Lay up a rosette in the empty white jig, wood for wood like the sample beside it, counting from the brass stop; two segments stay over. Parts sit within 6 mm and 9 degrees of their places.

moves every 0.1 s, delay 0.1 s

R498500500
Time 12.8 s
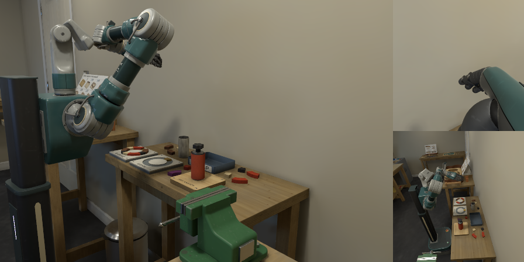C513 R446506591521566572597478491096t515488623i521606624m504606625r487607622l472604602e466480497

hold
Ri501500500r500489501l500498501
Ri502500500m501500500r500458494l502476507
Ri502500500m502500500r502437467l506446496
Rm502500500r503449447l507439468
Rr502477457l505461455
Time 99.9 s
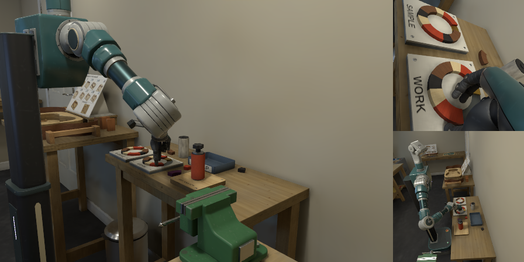C513 R462599557500600506496494600041t515518624i524573625m507575626r490541559l478540554e473536451

R542480524517509487500r500500502
R554487524516511487500i500501500r500500502
R561492521512512490500r500500502l500500502
R565495515507513494500r500500502
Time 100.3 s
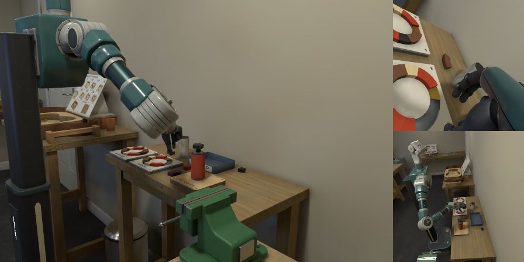C513 R478590566516596524505475597041t515518624i524574625m507575626r490541562l479539558e471538450

R567497508504513496500r500500502
R568499500502513497500r500500502
R567500492502514498500
R565502483500514500500
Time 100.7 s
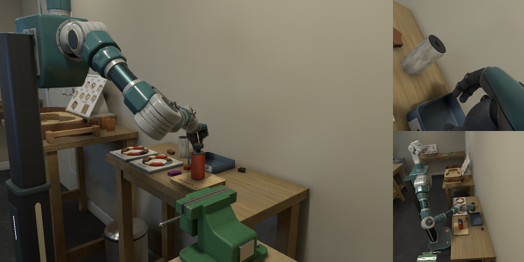C513 R506589570527593527520467592042t515518624i524575625m507575626r490541565l478539560e473539454

R563503476498513502500
R558505473494512507500
R549506472492511512500
R538507475491508514500
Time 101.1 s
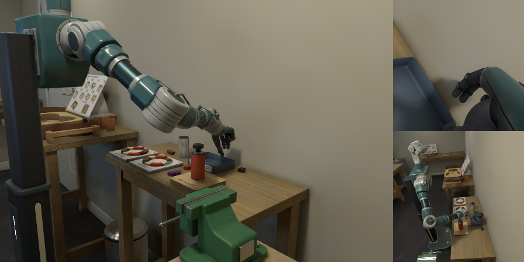C513 R533591561527594519538471588042t515518624i524575625m507575626r490541565l478539560e479533456

R528508478492506514500
R518509483494504512500
R512510487495503510500
R506510492497502507500
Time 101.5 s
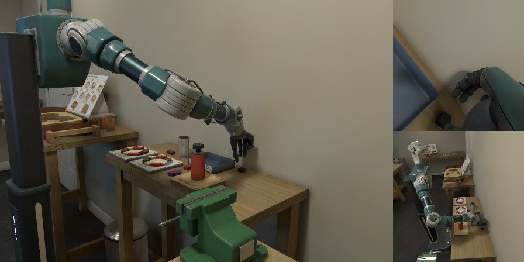C513 R546595551509599507550490586042t515518624i524575625m507575626r490541565l478539560e486527460

R502508496
R499505499499500501500
R498502500
hold
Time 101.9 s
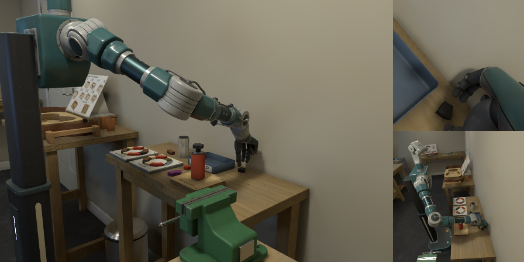C513 R548599549502600504552496585042t515518624i524575625m507575626r490541565l478539560e487528463

hold
R498500500i500501500m500501499
R498503501t500498500i500502500m500503499
R498508503m500503500
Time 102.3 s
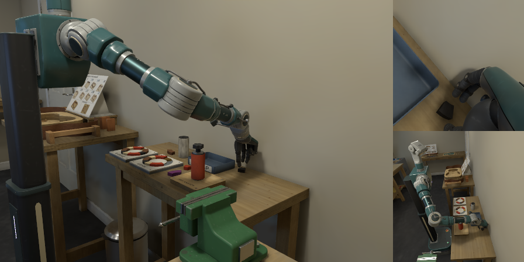C513 R547599549502600504552496585042t515518624i524575625m507575625r490541565l478539560e487528463

R499512503
R499514501
R498511500
R498506499
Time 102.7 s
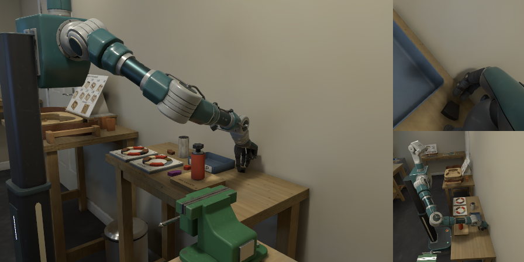C513 R548605550502600503552496585046t514516624i524577625m507578625r490541565l478539560e486530466

R498502500
hold
hold
Rt501503500i500498500m500497500
Rt501505500i500496500m500495500
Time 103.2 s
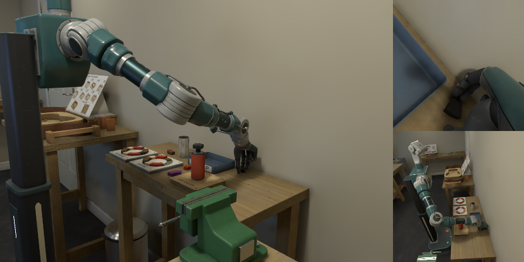C513 R548606550502600503552496585046t514516624i524577625m507578625r490541565l478539560e486531466

Ri500496500m500495500
Rt500504500i500496500m500495500
Rt500503500i500496500m500495500
Rt500503500i500496500m500495500
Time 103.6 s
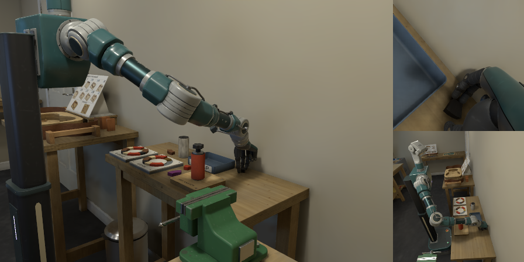C513 R548606550502600503552496585035t515522624i524572625m507571625r490541565l478539560e486531466

Rt500503500i500496500m500495500
Rt500503500i500496500m500495500
Rt500504500i500496500m500495500
Rt500504500i500496500m500495500
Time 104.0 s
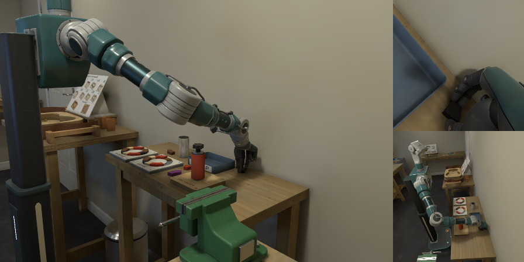C513 R548606550502600503552496585025t515526624i524566625m506564625r490541565l478539560e486531466

Rt500504500i500496500m500495500
Rt500499500i500498500m500499500
Rt500504499i499499500m500498499l500500499
Rt500509498i499498499m500497498r500500498l500500497
Rt501513497i499496499m499495498r500500497l501500497
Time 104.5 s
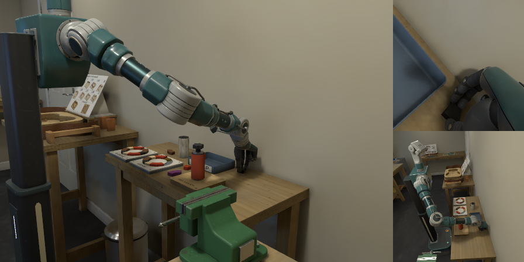C513 R548606550502600503552496585023t515526624i524564625m507562626r490541565l478539560e486531466

hold
Ri499495499m499494498r500500497l501501498
Ri499494498r500500497l501501498
Rl500500498
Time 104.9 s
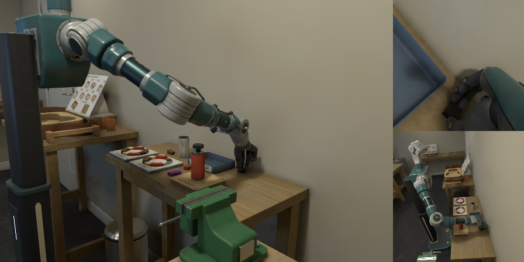C513 R548606550502600503552496585020t516528624i523565625m506562625r490541562l479540556e486531466

Rr500500497l500500498
R498496500
R498492500t500511497i500495499r500501497l500501498
R498485500
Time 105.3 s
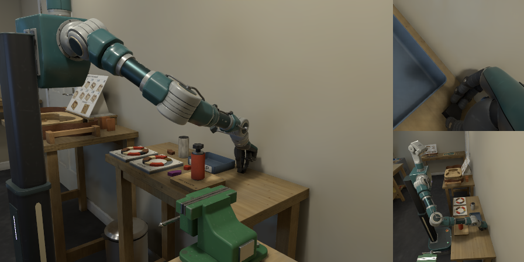C513 R547606550502600503552496585020t516528624i523564625m506562625r490541559l479540554e486531466

R498478500501500499500
R495472500502498496500m500493497r499501499l500501498
R490470500502496494500
R485471501504494490500
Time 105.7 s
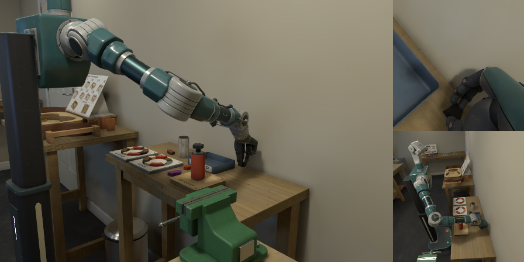C513 R547598550504600505551494586018t516529624i524562625m506562626r490542557l478541552e486528462

R479473502505491487500
R465475503506484483500
R451476505506478481500
R437480507502472485500
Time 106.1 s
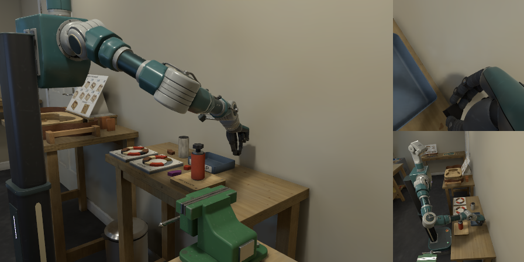C513 R539586551521597513536480591018t516529624i524562625m506562625r490542557l478542551e485521452

R430486509497468491500
R429492509494466496500t498510498r500501499
R428497510493465498500
R427501509493464500500
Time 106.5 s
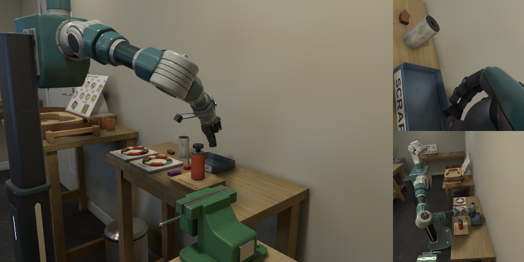C513 R513580555529593523492479597018t516529624i524562625m506562625r490542556l478542551e485510446

R427506510492465501500
R432512510489467507500
R440518511485470512500
R455525510483476513500e507533540
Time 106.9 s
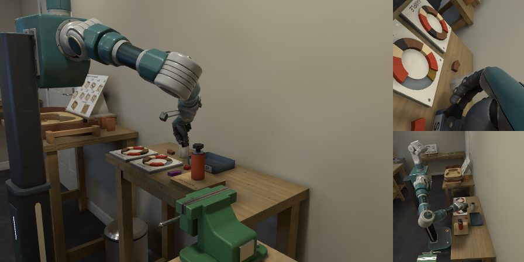C513 R485583558517596522448490585018t515529624i524562625m506562625r490543556l478542551e487514451

R468529508485483512500
R481527504490490508500
R489522501495495505500
R495514499
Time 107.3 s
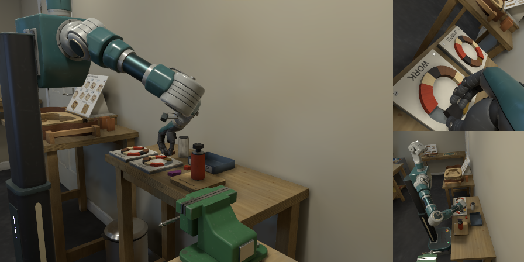C513 R470594561498600505429495570018t515529624i524562625m506562625r490543556l478542551e489526466

R498507499499500500500
R499502500
hold
hold
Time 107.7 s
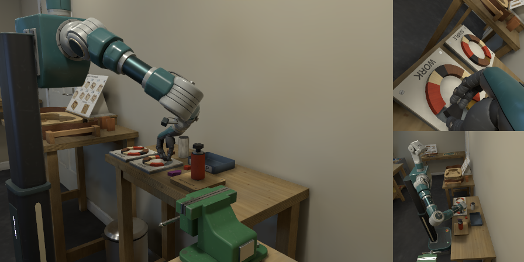C513 R470598561497600503428496569018t515529624i524562625m506562625r490543556l478542551e488528467

hold
R498500499500494500500
R497502498501488500500
R497503498501484499500
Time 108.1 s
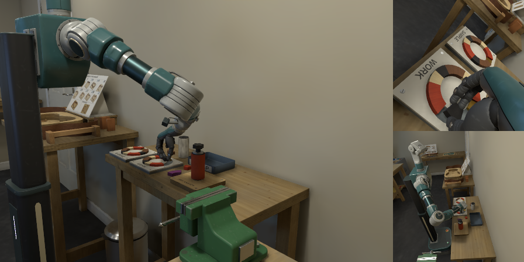C513 R469598561497600503424496565018t515529624i524562625m506562625r490543556l478542551e488529468

R497503498501485499500
R498505499500490499500
R498509500
R499509500
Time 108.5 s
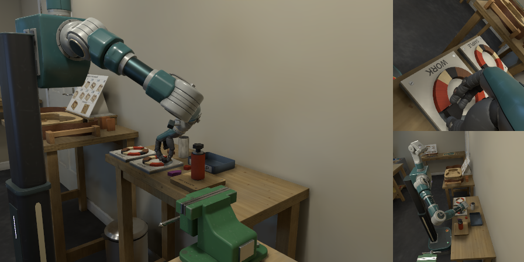C513 R469600560498600503414496551018t515529624i524562625m506562625r490543556l478542551e488530471

R498508500500501500500
R499506499500502500500
R499506498500503500500
Rt501511497i499501501m501492497
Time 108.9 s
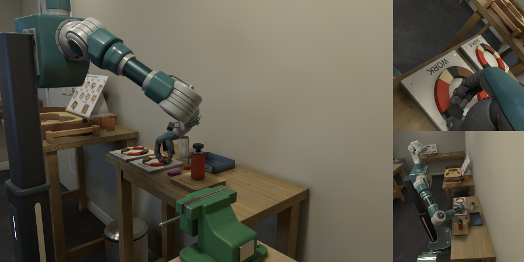C513 R468602561497600504415495552017t514529624i524560624m506562625r490543556l478542551e488532472

hold
hold
R500501499
R500496499499499499500
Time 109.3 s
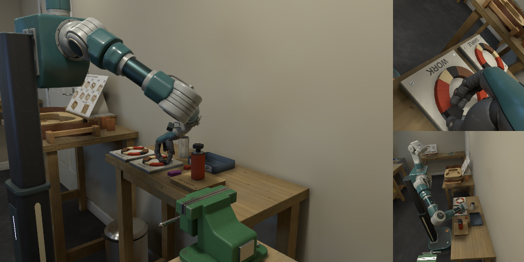C513 R468602560496600504416495554017t515529624i523561624m507562626r490543556l478542551e488531471

R501494501500495499500
R502492503501490499500
R503493505500485499500
R503496506500483499500
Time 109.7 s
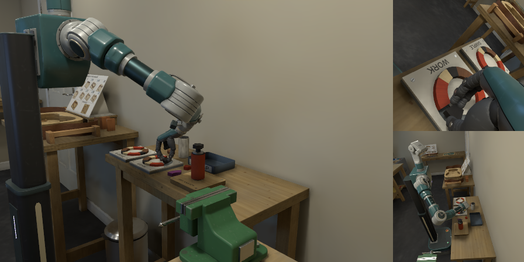C513 R470600561497600504411496545018t515529624i523561625m507562626r490543556l478542551e488531473

R503498506500484500500
R502499504500486500500
R501499503500491500500
hold
